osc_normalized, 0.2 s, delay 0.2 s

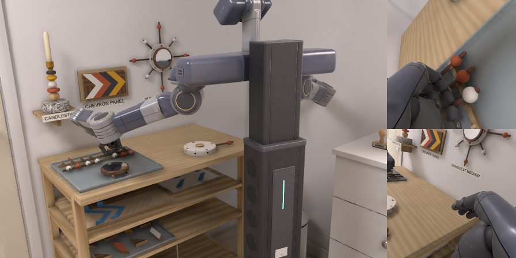R 545 -374 183, -7 59 -80, 64 65 42, 96, tips 15 -12 123, 21 106 124, 4 106 125, -13 107 122, -28 104 102. L 543 410 23, 15 -3 -99, -26 96 -7, 0, tips 18 -37 106, 19 -54 108, 7 -44 68, -10 -40 60, -21 -40 55. Base. Camera -1068 642 580, 90 -35 -27, -37 -93 -3

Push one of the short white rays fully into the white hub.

[0.000, 0.000, 0.000, 0.000, 0.000, 0.000, -1.00, 0.000, 0.000, 0.000, 0.000, 0.000, 0.000, 0.000, 0.000, 0.000, 0.000, 0.000, 0.000, 0.000, 0.000, 0.000, -0.001, 0.002, 0.039, 0.000, 0.000, 0.000, 1.00, 0.000, 0.000, 0.000, 0.000, 0.000, 0.000, 0.000, 0.000, -0.009, 0.000, -0.006, -0.011, -0.001, -0.004, -0.006, 0.000, 0.000, 0.000]
